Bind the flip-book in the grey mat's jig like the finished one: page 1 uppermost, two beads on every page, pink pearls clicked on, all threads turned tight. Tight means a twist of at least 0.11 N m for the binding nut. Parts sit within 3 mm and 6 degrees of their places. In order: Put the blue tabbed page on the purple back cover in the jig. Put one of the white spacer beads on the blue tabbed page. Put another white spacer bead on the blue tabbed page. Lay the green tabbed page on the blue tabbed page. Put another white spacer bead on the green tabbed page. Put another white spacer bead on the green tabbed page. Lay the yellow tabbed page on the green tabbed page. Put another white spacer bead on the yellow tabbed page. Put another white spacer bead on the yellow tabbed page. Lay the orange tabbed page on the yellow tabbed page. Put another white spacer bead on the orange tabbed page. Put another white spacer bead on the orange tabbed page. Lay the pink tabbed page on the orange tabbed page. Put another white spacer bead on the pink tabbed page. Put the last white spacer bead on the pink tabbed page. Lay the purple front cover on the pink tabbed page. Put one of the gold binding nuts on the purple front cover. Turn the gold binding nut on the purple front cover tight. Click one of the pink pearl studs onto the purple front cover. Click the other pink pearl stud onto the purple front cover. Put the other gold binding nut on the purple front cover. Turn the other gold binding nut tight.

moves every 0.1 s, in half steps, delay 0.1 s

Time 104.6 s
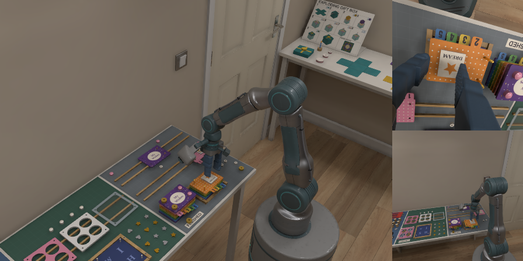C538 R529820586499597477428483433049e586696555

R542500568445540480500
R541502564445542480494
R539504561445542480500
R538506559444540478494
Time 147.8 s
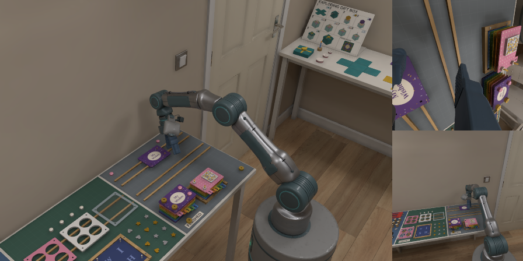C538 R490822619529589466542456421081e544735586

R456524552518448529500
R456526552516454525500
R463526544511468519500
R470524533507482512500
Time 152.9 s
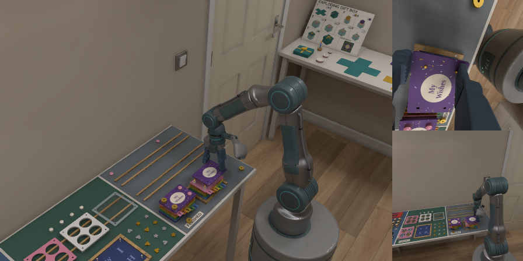C538 R541818587519597486576476439074e587695552

R489500484
hold
R499502498
R502504499
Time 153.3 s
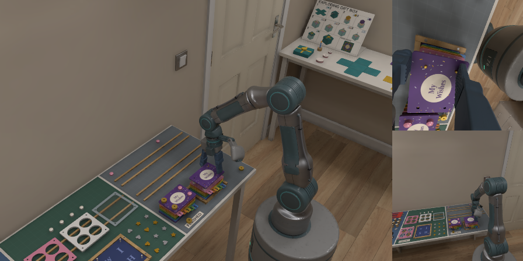C538 R539818586519597485576476439074e586695552

R502504499
hold
hold
hold
R501502497
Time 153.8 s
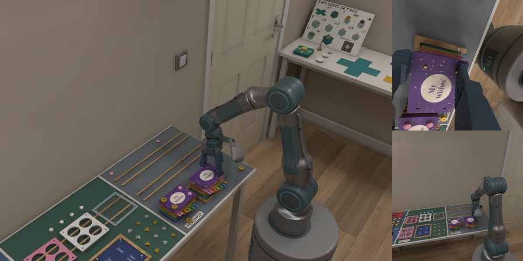C538 R539819586519597485576476439074e586695552

R500508500
R500508500
R500506500
R501502497
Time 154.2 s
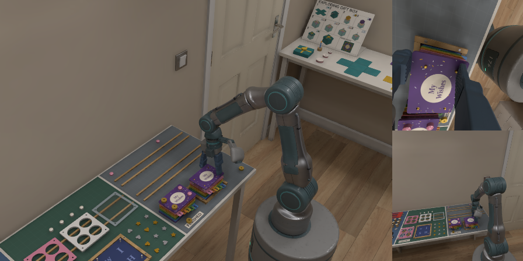C538 R539821586519597485576476440074e585696553

R503502496
R504500495
R505500497
hold
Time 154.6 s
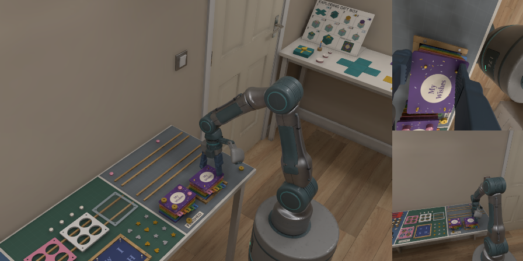C538 R539822585519597485576476439074e585696553

R500500500
hold
R498500501
R502500499
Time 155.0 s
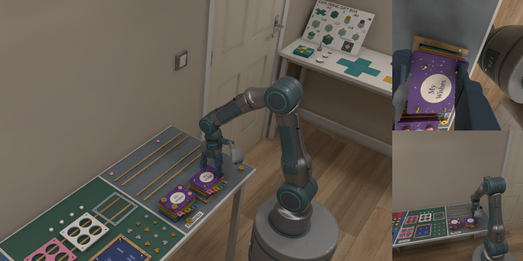C538 R539822586519597485576476439074e584696553

R503500498500500500509
hold
R503498496
R503498496
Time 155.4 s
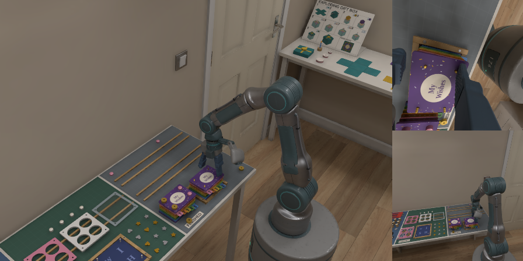C538 R539822585519597485576476439083e584696553

hold
hold
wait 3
R503480498
R506462499500500500494
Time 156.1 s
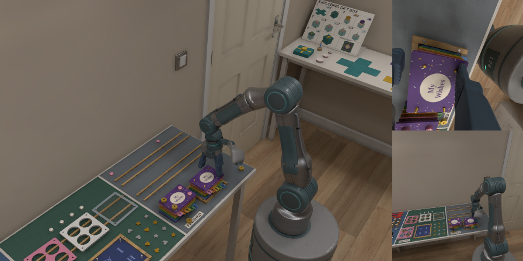C538 R539822585519597485576476439083e585696553

R522454511501498502500
R542464527501496502480
R565488546504492503500
R580516561505490504485
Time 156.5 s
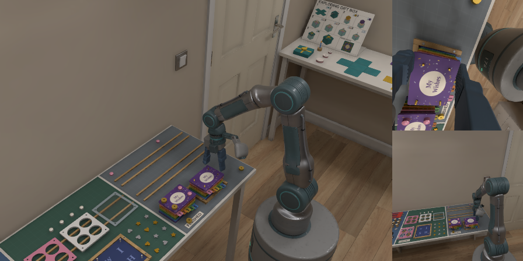C538 R545814589518597486577477441063e592693550

R585536567506488506500
R584546565506488506488
R577554560506488506500
R570560555507490505500
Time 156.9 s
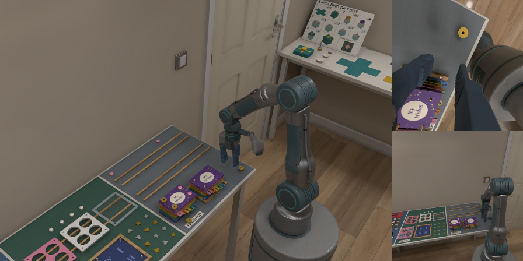C538 R562822602514599490583483447037e595694555

R552556540505492502497
R534546524
R515526510503498501500
hold
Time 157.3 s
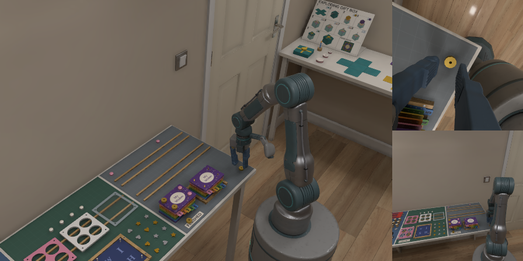C538 R571833610512599492586486450034e594696563

hold
hold
R500506500502500499497
R500512500502500499495
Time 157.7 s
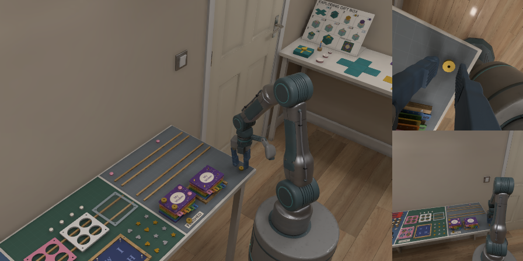C538 R571834610512599493586487451034e594696563

R502518499
R502518499
R500516500500500500500
R497510499
